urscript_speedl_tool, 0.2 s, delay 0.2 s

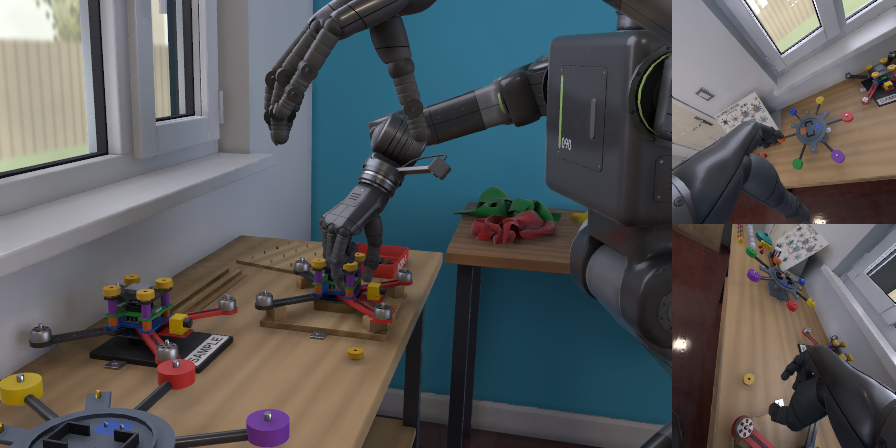R 32 323 1010, 1 100 1, -77 1 -64, 23, tips 15 20 124, 15 73 126, 6 43 74, -10 41 64, -22 39 57. L 13 58 594, 0 100 0, 100 0 8, 96, tips 15 12 123, 21 -106 124, 4 -106 125, -13 -107 122, -28 -104 102. Camera 1194, 0 23 97, 100 -2 0

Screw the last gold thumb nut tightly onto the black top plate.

speedl(in_tool([0.028, 0.046, 0.114, 0.00, 0.01, -0.92]), a=5) # right
rq_move(192) # right
set_thumb([0.000, 0.000, 0.000]) # right
set_index([0.000, 0.000, 0.000]) # right
set_middle([0.000, 0.000, 0.000]) # right
set_ring([0.000, 0.000, 0.000]) # right
set_little([-0.004, 0.000, 0.006]) # right
speedl(in_tool([0.000, -0.001, 0.000, 0.00, 0.00, 0.00]), a=5) # left
rq_move(0) # left
set_thumb([0.000, 0.000, 0.000]) # left
set_index([0.000, 0.000, 0.000]) # left
set_middle([0.000, 0.000, 0.000]) # left
set_ring([0.000, 0.000, 0.000]) # left
set_little([0.000, 0.000, 0.000]) # left
